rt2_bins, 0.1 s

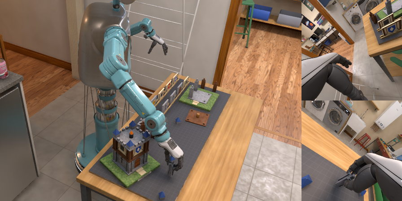R 301 -768 96, -1 0 -100, 73 -68 -1, 16, tips 15 30 124, 24 62 125, 7 61 125. L 353 284 107, -4 0 -100, -100 0 4, 96, tips 15 12 123, 21 -106 124, 4 -106 125. Base. Camera 52 -1659 1059, 12 81 -57, 99 -9 7

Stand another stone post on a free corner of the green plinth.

0 137 146 136 128 128 129 251 128 130 127 128 127 128 128 127 128 128 128 128 128 128 128 0 128 128 128 128 128 128 128 128 128 128 128 128
